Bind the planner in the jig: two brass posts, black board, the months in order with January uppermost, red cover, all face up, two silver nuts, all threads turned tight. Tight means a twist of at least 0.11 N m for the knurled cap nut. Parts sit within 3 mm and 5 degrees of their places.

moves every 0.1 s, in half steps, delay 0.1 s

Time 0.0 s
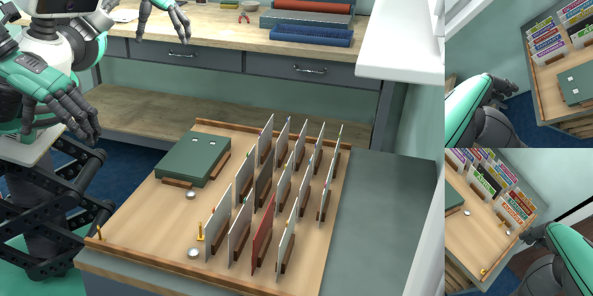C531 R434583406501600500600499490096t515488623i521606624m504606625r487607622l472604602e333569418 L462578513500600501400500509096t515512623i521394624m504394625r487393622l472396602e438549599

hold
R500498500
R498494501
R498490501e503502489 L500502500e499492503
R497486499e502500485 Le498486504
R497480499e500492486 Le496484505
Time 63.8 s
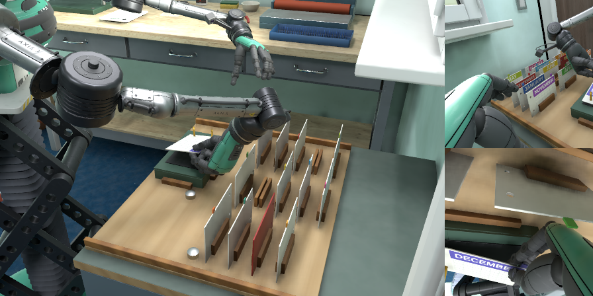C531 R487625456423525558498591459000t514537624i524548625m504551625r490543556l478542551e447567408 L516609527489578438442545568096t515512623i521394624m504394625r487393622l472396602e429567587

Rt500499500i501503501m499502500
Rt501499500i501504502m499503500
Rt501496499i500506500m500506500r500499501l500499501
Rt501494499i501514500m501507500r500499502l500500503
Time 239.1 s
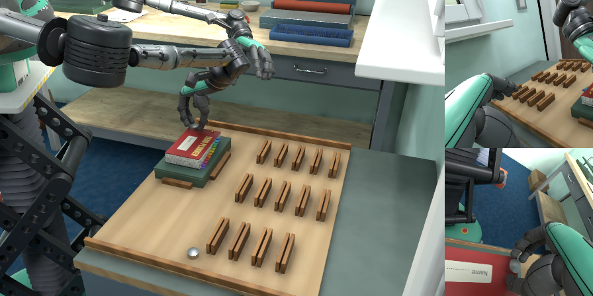C531 R483622486498600503422496562024t515527624i524567625m506567626r490540566l479539560e454552412 L516609527489578438442545568096t515512623i521394624m504394625r487393622l472396602e429567587

R501500502497450499500
R502500499499474498500
hold
hold
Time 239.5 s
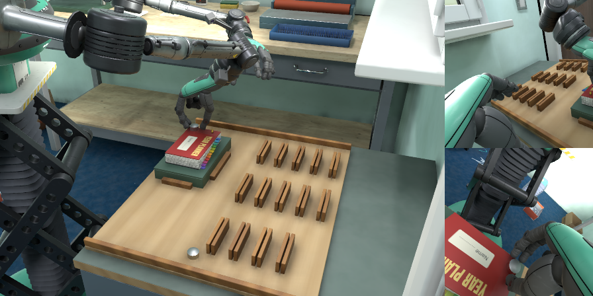C531 R483622487496600502404496527024t515527624i524567625m506567626r490540566l479539560e456552425 L516609527489578438442546568096t515512623i521394624m504394625r487393622l472396602e429567587

hold
R500500500
hold
Rt500504500i500496500m500495500
Rt501505499i500497500m500497499
Rt500500501i500499500m500498500
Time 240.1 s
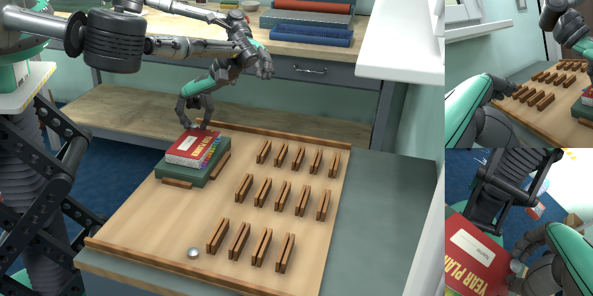C531 R483622486497600502404497527023t515528624i524566625m506566626r490540566l479539560e456552425 L516609527489578438442545568096t515512623i521394624m504394625r487393622l472396602e429567587

R500500500500502500500t500501500i500499500m500498499
R500500500500510500500t501512496i499493498m500493497r500500498l500500498
R499500498500528500500t502522492i498489496m500488495r500500497l501500497e499494472
R499500498500550500500t502516494i499492497m500491496r500500497
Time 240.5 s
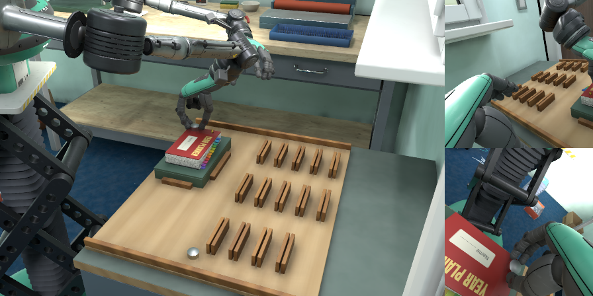C531 R483623486497600502405497530016t515532624i524563625m506563625r490540565l478539559e456552424 L516609527489578438442545568096t515512623i521394624m504394625r487393622l472396602e429567587

R499498498500576500500t502516494i499491497m500490496r500500497l501501497
R496498498500594500500t502517494r500500497e474494403
R496498498500602500500t502516495r500500497l500500498
R497498499500602500500r500500497l500500498e465478411
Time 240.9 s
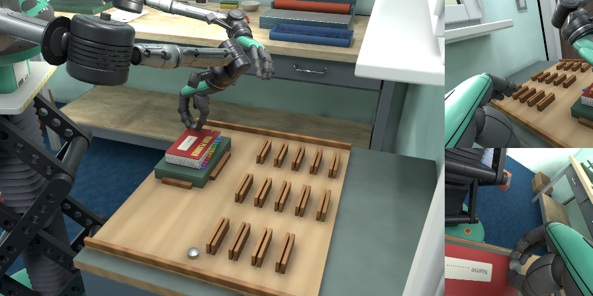C531 R483623486498600502432497573013t515534623i524562625m507563624r490540561l479540555e453551409 L516609527489578438442545568096t515512623i521394624m504394625r487393622l472396602e429567587

R497500499502602499500t502515495i498492498m499491497l500500498
R497498499502592499500t501513496i498493498m499492497r500501497l500501498e478446450
R497498499502570499500t501511496i499494498l500501498
R498500501502550499500t501510497m500493498
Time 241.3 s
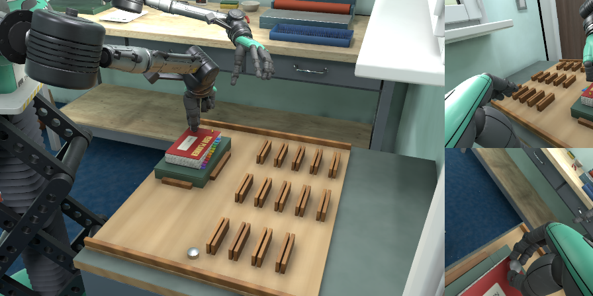C531 R483622486500600503498497600014t515533623i524562625m506562625r490540558l479540553e446544394 L516609527489578438442545568096t515512623i521394624m504394625r487393622l472396602e429567587

R498500501500542500500i499495498r499501499l500501499e505450508
R498498501500542500500i499495499m500494498e509442518
R497500499500542500500t501510497r500502499
R496500500499548503500i499495499
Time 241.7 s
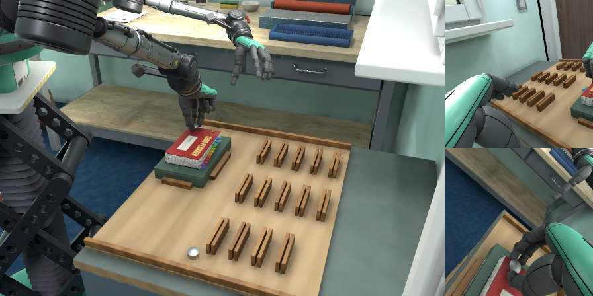C531 R483622486502600503533496594014t515533623i524562625m506562625r490541556l478542551e447532395 L516609527488578438442545568096t515512623i521394624m504394625r487393622l472396602e429567587

R498500501500554500500t501509498i499496499
R500500500499556498500t501508498m500495498
R500500500500568500500e498548501
R501500502500586500500t501507498i499497499
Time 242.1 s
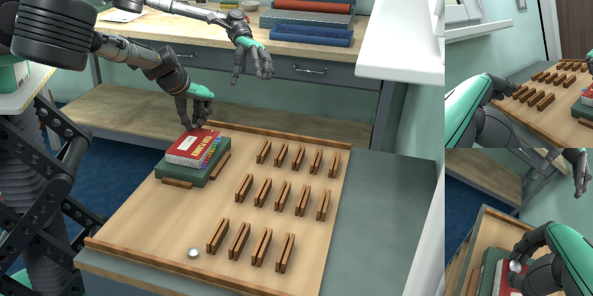C531 R482622487503600503565496576014t515532624i524562625m506562625r490543556l478542551e445540391 L516609527489578438442545568096t515512623i521394624m504394625r487393622l472396602e429567587

R499500503499600498500t501506498
R499500503499604498500m500496498e530546571
R501500502499604498500
R501500502498604501500t501509498m500495498e527542592
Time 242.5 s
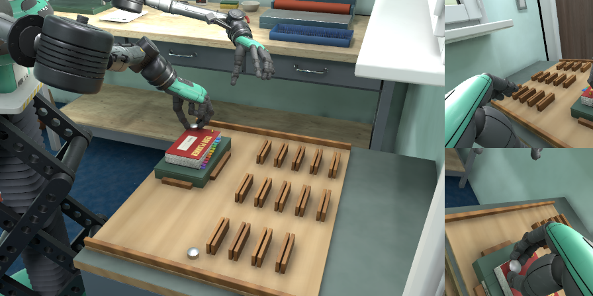C531 R482622487504600502598496517015t515532624i523562625m506562625r490543556l478542551e449550400 L516609527489578438442545568096t515512623i521394624m504394625r487393622l472396602e429567587

R499498503498604501500t502511497i500496499m500494498
R499498503498604501500t502512497i499495499e512542594
R499500503497592502500m499493498e510518583
R498500501497572502500t501511497m499493497e511492566
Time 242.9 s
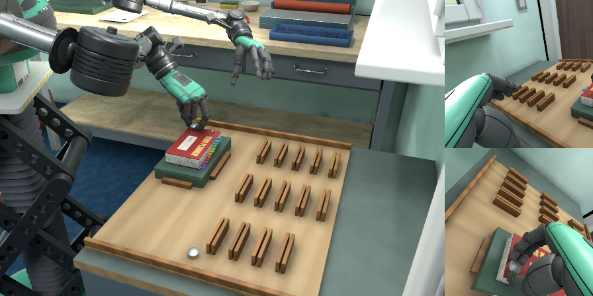C531 R483622487504600500583497444014t515532624i524561625m506562625r490543556l478542551e453559418 L516609527489578438442545568096t515512623i521394624m504394625r487393622l472396602e429567587

R500498500498546501500t501509498i500496499e508486542
R499500498498522501500t501507498m500495498
Rt501506498i500497499
Rt501505499i500499500m500496499
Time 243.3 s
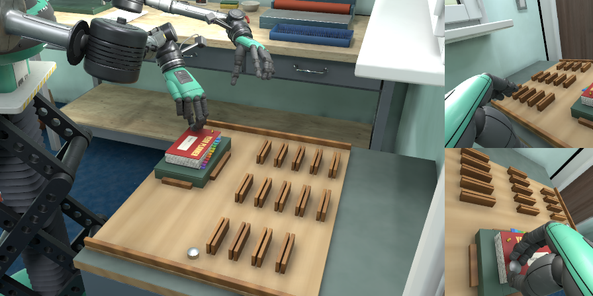C531 R483623487503600498557496418014t515532624i524561625m506562625r490543556l478542551e455557428 L516609527489578438442545568096t515512623i521394624m504394625r487393622l472396602e429567587

Rt501504499r499500501
Rl501499501
R498500501t501504499m500497498r500499502
Rt501503499i499499499l501499502
R498500501t501502500m500497499r500499502
Rt501504499l500500502
Rt501508498i500497499m500495498l500500501
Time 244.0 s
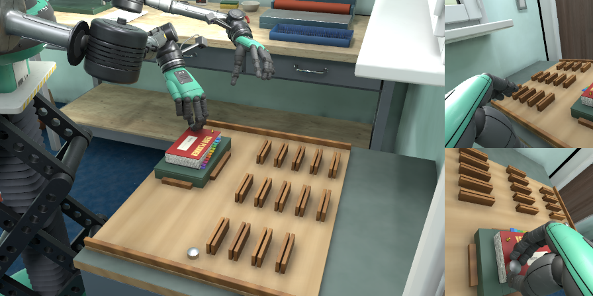C531 R482623487503600497557496418016t515531624i523562625m506563625r490541559l479540553e455558428 L516609527489578438442545568096t515512623i521394624m504394625r487393622l472396602e429567587

Rt501509498i500496499m500494498r500501499l500501499
Rt500506498i500497499m500495498
Rt500501500i499499500m500499500r500500499l500500499e503490501
R500500500500498500500t500499500i499501500m500501500r500499501l500499501
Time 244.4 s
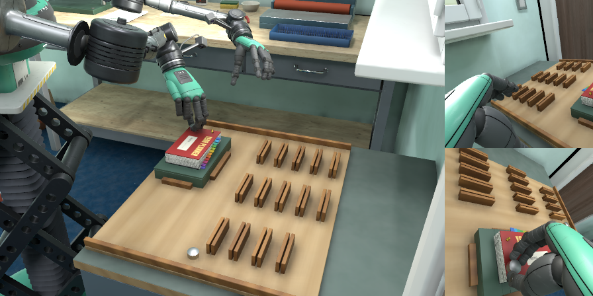C531 R482623487502600497557496418015t515532624i524562625m506563625r490542558l478541553e455558428 L516609527489578438442545568096t515512623i521394624m504394625r487393622l472396602e429567587

Rt500498500i500502500m500502500e504484502
R498498501500496500500t500498500i500502500m500502500
R498496501500480500500t500497500i500502500m500502500e504480488
R499496498500458500500t500498500i500502500
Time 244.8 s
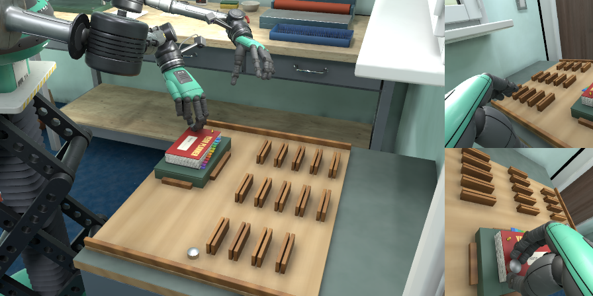C531 R482622488503600497560496420020t515530624i524565625m506565626r490541559l478540554e456555428 L516609527489578438442545568096t515512623i521394624m504394625r487393622l472396602e429567587

R501498497500430500500
R500498496501410502500m500501500r500500501
R498498497501400502500t500499500r500500502l500500502
R498498497500398500500r500499504l501498503
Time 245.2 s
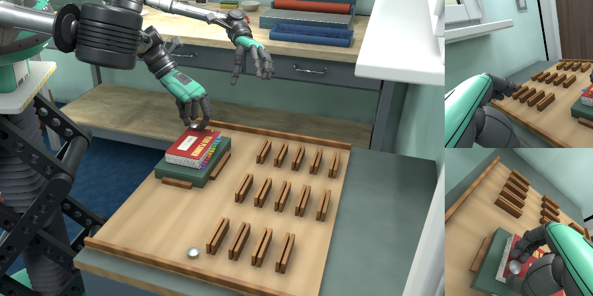C531 R482622487503600499593497464023t515528624i524566625m506567625r490541560l478540554e455549418 L516609527489578438442546568096t515512623i521394624m504394625r487393622l472396602e429567587

R498498497502398499500r500499505e474460414
R498500497503398501500r500499503l501499503
R501500497501398502500r500500502e469460432
R501498497501400502500i500501500
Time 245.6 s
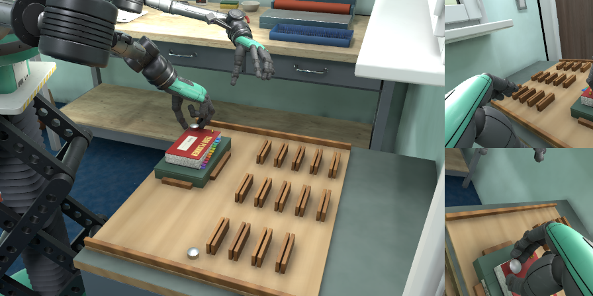C531 R482622487503600501592497539024t515528624i524566625m506567626r490540565l479538558e450541400 L516609527488578438442545568096t515512623i521394624m504394625r487393622l472396602e429567587

R501498497503410501500r500500501l500501501e490438488
R502500499503420501500
R500500500501432502500
R502496499501456502500e512410575
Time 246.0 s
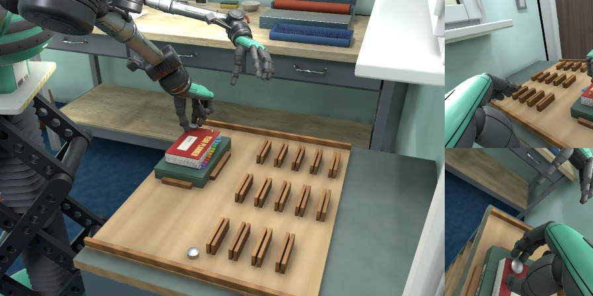C531 R481623487502600503549497587024t515528624i524567625m506567626r490540566l479539559e448527398 L516609527488578438442545568096t515512623i521394624m504394625r487393622l472396602e429567587

R510494501502476499500e504466533 Le502500499
R507498503501484497500e498536471
R501500497502482499500
R500500493501482502500e487574442
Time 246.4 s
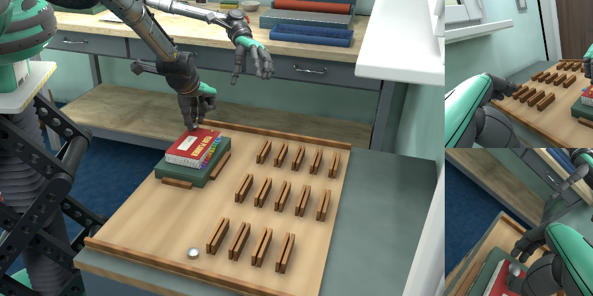C531 R482622487502600503531496595024t515527624i524567625m506567626r490540566l479539559e449520404 L516609528489578438442546568096t515512623i521394624m504394625r487393622l472396602e429567587

R501498497500482500500
R500500500500482500500
R499498503500482500500e493540481
R498500501500482500500
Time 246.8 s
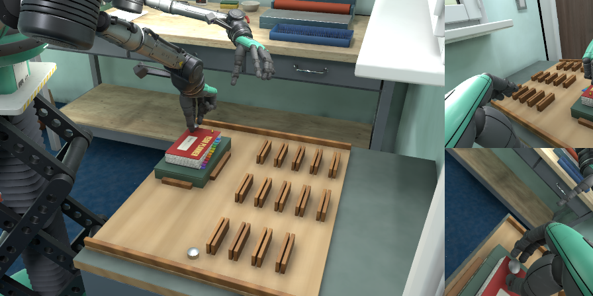C531 R483622486501600504518496598024t515527624i524567625m506567626r490540566l479539559e447532395 L516609527489578438442545568096t515512623i521394624m504394625r487393622l472396602e429567587

R499500498500482500500
R501498497500480500500e494534494
R502500499500454500500e499560506
R503500501500420500500
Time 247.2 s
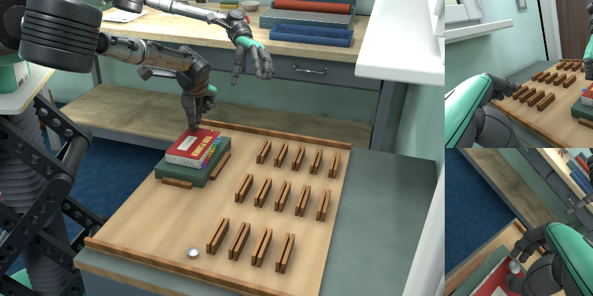C531 R483622486501600503501497600024t515527624i524567625m506567626r490540566l479539559e446540393 L516609527489578438442546568096t515512623i521394624m504394625r487393622l472396602e429567587

R501504502500402500500
R504498502502398499500
R503500501500396500500e535514596
R501500502500398500500
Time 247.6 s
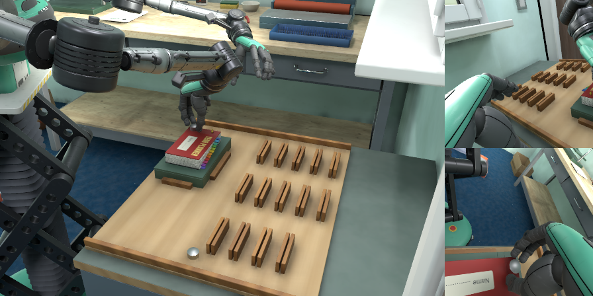C531 R483622486498600504435496576024t515527624i524567625m506567626r490540566l479539559e451551404 L516609527489578438442545568096t515512623i521394624m504394625r487393622l472396602e429567587

R502500503499416498500
R501502502497438499500e513496572
R502500499497462499500
R502500499499484498500
